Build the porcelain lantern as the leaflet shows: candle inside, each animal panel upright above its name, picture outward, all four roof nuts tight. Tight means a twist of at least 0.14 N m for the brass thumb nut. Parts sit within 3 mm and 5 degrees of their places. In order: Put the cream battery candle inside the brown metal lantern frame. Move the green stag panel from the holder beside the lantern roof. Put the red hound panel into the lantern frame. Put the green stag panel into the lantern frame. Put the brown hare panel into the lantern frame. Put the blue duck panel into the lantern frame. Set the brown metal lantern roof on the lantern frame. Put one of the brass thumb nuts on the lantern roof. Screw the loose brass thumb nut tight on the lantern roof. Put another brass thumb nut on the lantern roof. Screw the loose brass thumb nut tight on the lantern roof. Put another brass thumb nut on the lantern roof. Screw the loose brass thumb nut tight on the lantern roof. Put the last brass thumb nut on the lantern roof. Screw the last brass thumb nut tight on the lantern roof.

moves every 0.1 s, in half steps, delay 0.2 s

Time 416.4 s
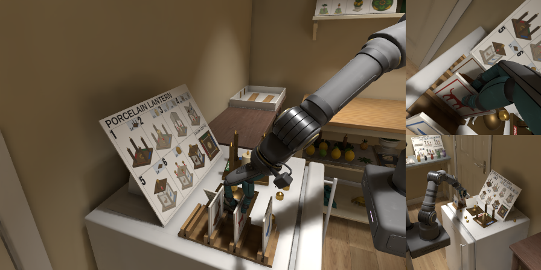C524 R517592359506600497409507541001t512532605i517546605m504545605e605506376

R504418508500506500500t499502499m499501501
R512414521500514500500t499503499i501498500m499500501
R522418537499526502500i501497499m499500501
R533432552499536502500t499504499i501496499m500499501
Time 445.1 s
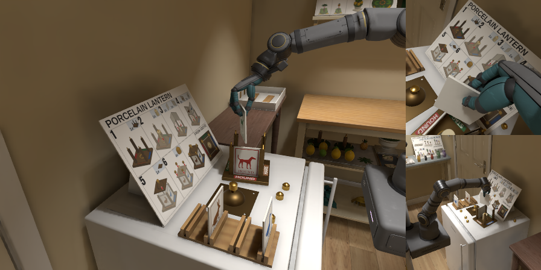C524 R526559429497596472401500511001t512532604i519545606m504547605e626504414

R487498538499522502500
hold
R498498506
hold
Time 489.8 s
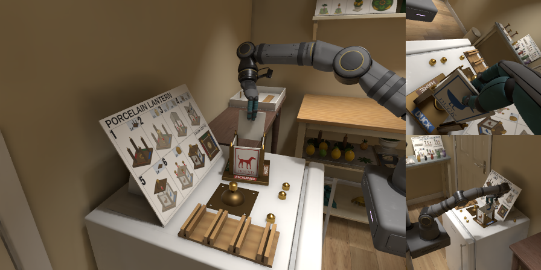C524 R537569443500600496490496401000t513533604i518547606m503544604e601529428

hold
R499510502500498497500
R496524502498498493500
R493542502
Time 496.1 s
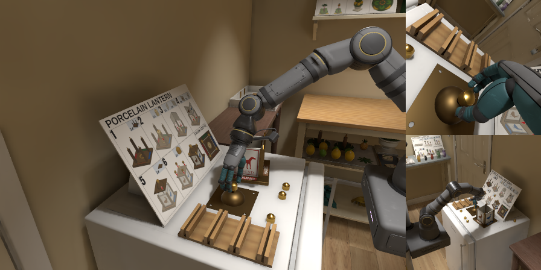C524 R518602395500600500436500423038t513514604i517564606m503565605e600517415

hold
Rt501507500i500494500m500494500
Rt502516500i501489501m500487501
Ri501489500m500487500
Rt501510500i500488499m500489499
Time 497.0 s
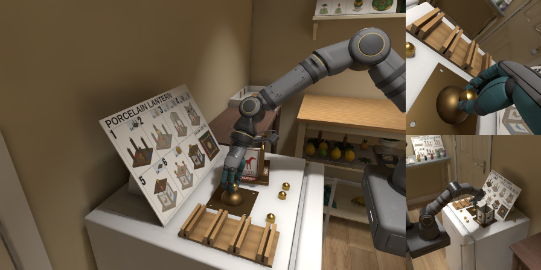C524 R518602395499600500436500423016t514524606i518553607m503553607e601517415

Rt500528490
Rt500529490
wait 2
R499482502
R499462502
R499436502
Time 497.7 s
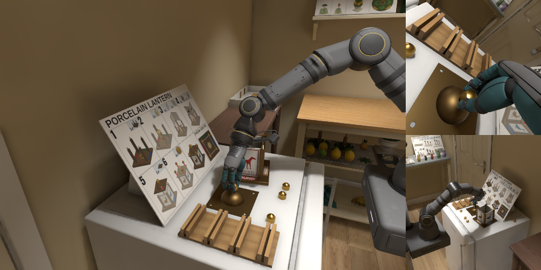C524 R518602395500600500436500423015t514525606i519552607m502552608e601517415

R502416501
R504404505
R504402508
R506402512500498500500
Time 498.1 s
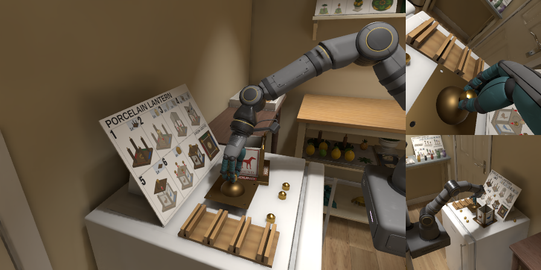C524 R518592395500600500436500423014t514525606i519552607m502553608e603514413

R508404516
R511404526500496500500
R516408535500496500500
R525416554498492499500
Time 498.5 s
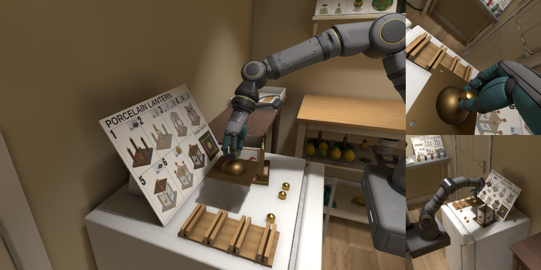C524 R519574398499600500437500422014t513525606i519552607m502553608e609508409

R533430572498490499500
R542454594500488500500
R549482609500486500500
R553504617500486500500
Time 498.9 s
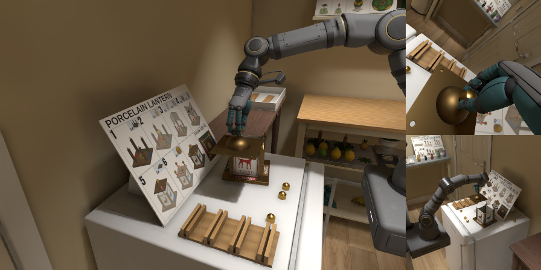C524 R524562408499600500441499419014t513525606i519552607m502553608e612507411

R551516613500486500500
R542522594500488500500
R531524568
R518516539500494500500
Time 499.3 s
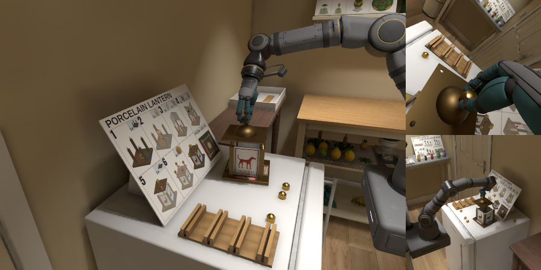C524 R532564427499600500448499415014t513525606i519552607m502553608e613510417

R510508517
hold
hold
hold
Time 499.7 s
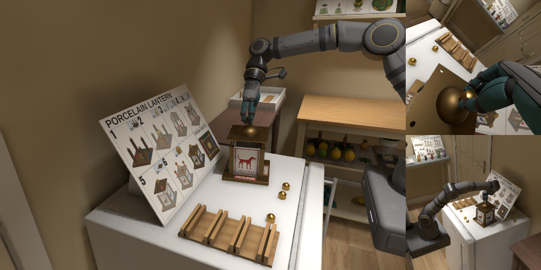C524 R534567432499600499450499413014t514525606i519552607m502553608e613512420

R500502500
R502506501500498500500
R502510501499498502500
R502510501
R502508501
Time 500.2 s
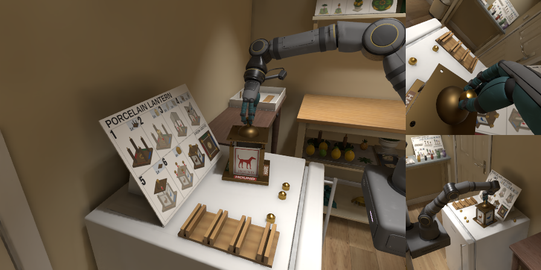C524 R534568432499600499450499413014t514525606i519552607m502553608e613512420

R502508501
R500510500
R500512500
R500514500
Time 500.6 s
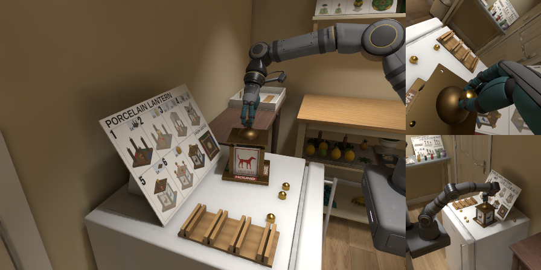C524 R534570432499600499451498413014t514525606i519552607m502553608e613512421

R502512501
R502508501
hold
hold
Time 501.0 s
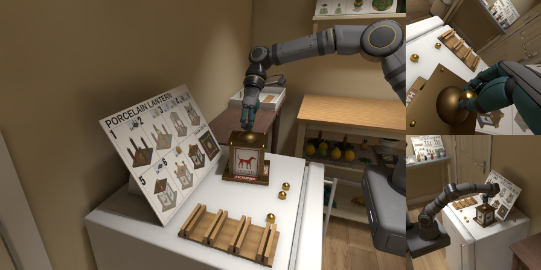C524 R534572432499600499451498413014t514525606i519552607m502553608e613513421

hold
R501500498t498503499i499492498m501493497
Rt500501500i500500501m500499500
Rt500499500i500501500m500501500
R502496501i500502500m500502500
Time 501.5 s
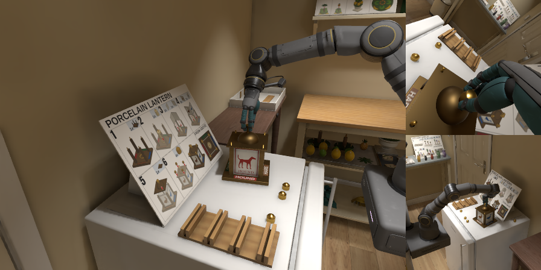C524 R534573432498600499451498413017t513523607i519552608m502552608e613513421

R502478501t500500499i500504499m500503499
R501458498500502500500t500499499i500504499m500503499
R504444485500512500500t500495499i500510498m501506499
R508448469500526500500t500492499i499511497m501508499
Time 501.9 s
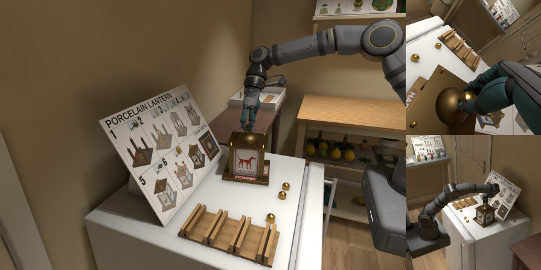C524 R534570432499600499451498413020t513522606i519554608m502556607e613512420

R513462452500538500500t500492499i499511498m501509499
R516478445500544500500i499505499m501505499
R517492440498546499500t500498499
R517498443498546499500m500500499
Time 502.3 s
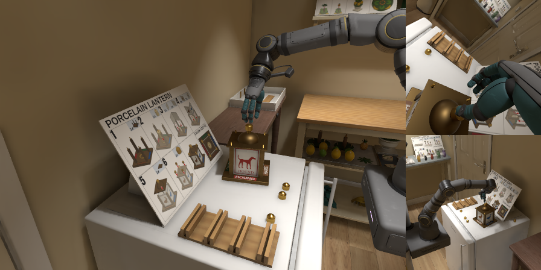C524 R536564427498600500439499421037t513515605i518565605m503564606e618507415

R516500452498540499500
R512500464500532500500
R506500479
R502500491500508500500
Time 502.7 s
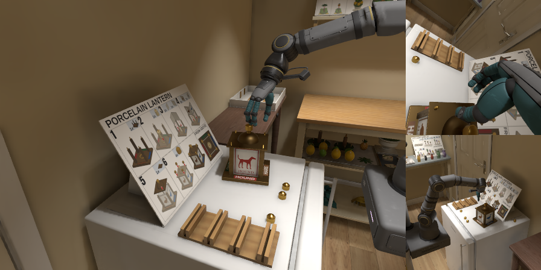C524 R539563417499600499420499439039t513514604i518565605m503565605e625499402

hold
hold
B500499500
B500490500
B500475500
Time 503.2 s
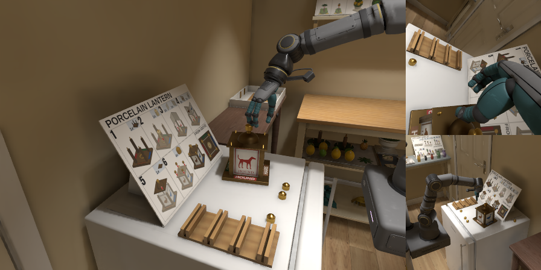C524 R539563415498600500417499444039t513514604i518565605m503565605e627498398

B500459500
B500450500
B500451500
B500461500
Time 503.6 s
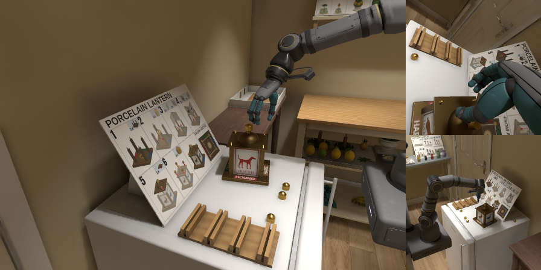C524 R544563425499600500417499444039t513514604i518565605m503565605e633498410

B500478500
hold
hold
hold
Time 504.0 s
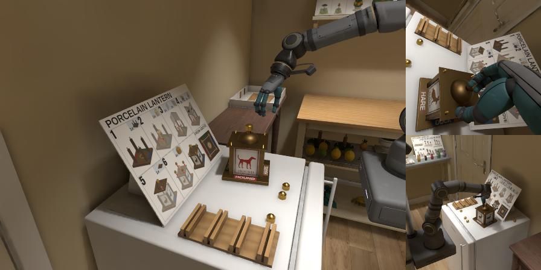C524 R550563438498600499417498444039t513514604i518565605m503565605e637498420

hold
R500500503500540500500t500501500i500499500m500499500
R500500500500580500500i499500500m501500500
R501500498500612500500t500511498i499493499m500496499
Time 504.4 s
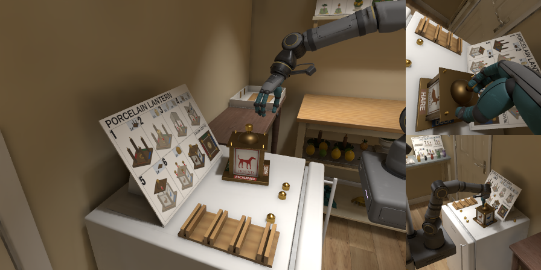C524 R549563437499600500417499444039t513514604i518565605m503565605e637498419

R503498500500622500500t500502500i500498500m500498500
R499498502500622500500t500507500i500496500m500497500e526498415
R497498500502616501500t500498501i500500501m500500501
R500506493502590501500t500509498i500494499m500497499e496508425
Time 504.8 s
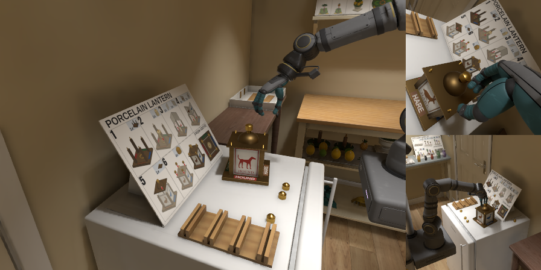C524 R549563437500600500400500502030t513519604i517561605m503562605e644496404

R506516479502562501500t500498500i501500500m500499500
R511530466500544500500i500501500
R513538452500540500500
R515544446500544500500
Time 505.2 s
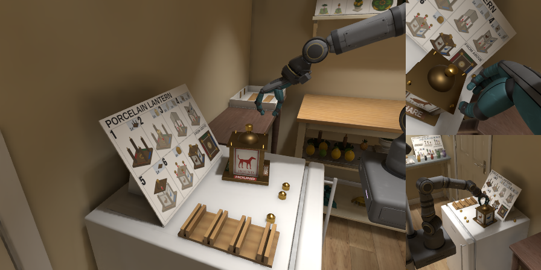C524 R550565435499600501414499551025t513522604i518559605m504560605e643497392

R517546443500544500500
R519548444498546499500
R518546446498544499500
R518548446498544499500
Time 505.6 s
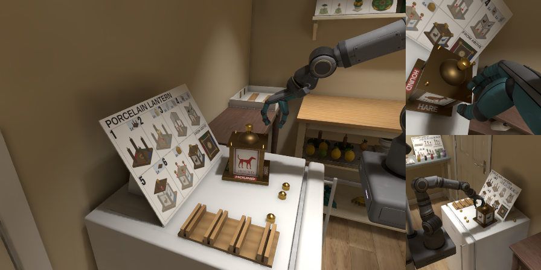C524 R552571427499600501427498568029t513519604i517560605m504561605e642501381

R516550445498544499500
R517560443498544499500
R516570445498544499500
R516584452498540499500
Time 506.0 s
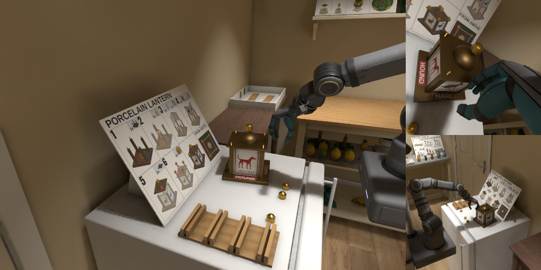C524 R556580417500600501450499586029t513519604i517560605m504561605e640512364

R513590462498532499500
R508588476498522499500
R506576489
R502550497
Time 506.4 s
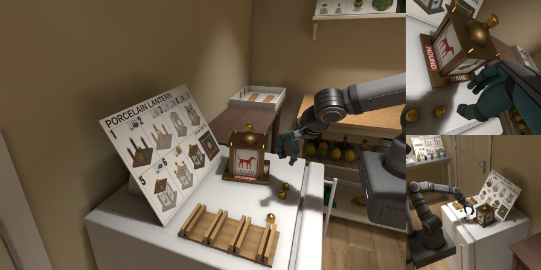C524 R558594408500600500470500595029t513519604i517560605m504561605e637522355

hold
R499506502499500502500
R499500502
hold
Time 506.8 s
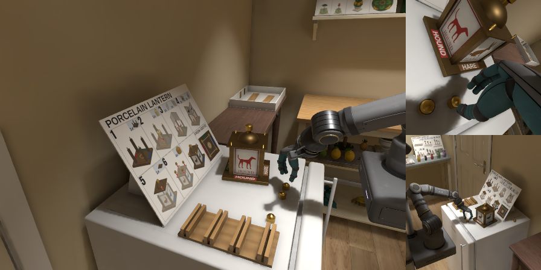C524 R559603407500600500473500596029t513519604i517560605m504561605e635525354

R500500503500500500500
R500508503
R499518502
R499530502
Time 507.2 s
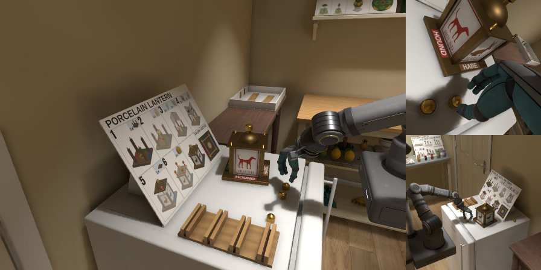C524 R559603407500600500473500596029t513519604i517560605m504561605e635525354

R499534502
R500534503
R500532503
R499522502
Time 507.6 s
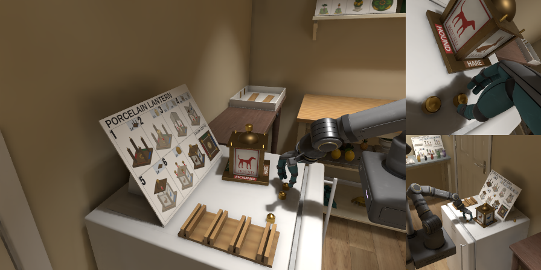C524 R559608407500600500473500596029t513519604i517560605m504561605e632527353

hold
hold
hold
hold
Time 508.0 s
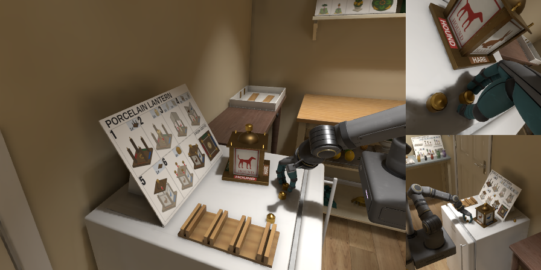C524 R559611407500600500473500596029t513519604i517560605m504561605e631528353

hold
R499500504
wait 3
Rt500501500i500499500m500498500
Rt500504500i500496500m500495500
hold
Rt500504500i500496500m500495500
Rt500503500i500496500m500495500
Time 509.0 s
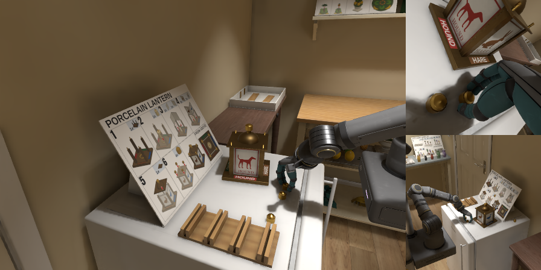C524 R559611407500600500473500596023t513521604i517557605m504557605e631528353

Rt500503500i500496500m500495500
Rt499503500i500496500m500495500
Rt499498500i500501500m500495500
Rt500503499i500498499m500500499
Rt501508498i500496499m500500499
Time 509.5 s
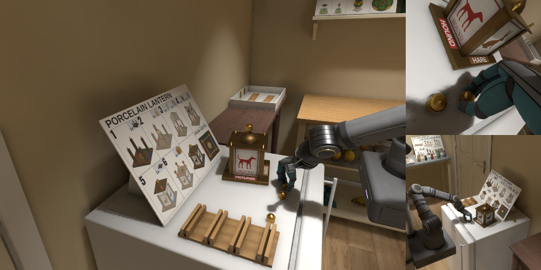C524 R559611407500600500473500596017t513523604i517554605m504552605e631528353

R500498503m500500499
R500480503i500496499m500498499
R500458503i500495499m500497499
R498428503i500494498
